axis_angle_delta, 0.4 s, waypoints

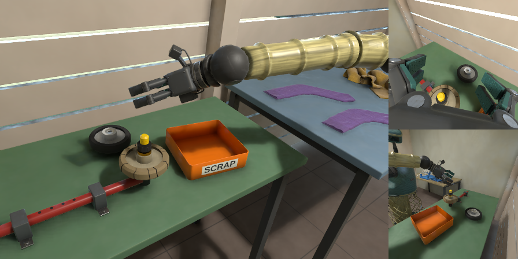R 807 -231 285, 82 27 -50, 18 -96 -22, 112. Camera 347 275 628, 43 -72 -54, -82 -56 9

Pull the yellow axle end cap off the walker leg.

position: -1.6 3.8 -3.1; rotation: -0.59 0.77 -0.25 23.2
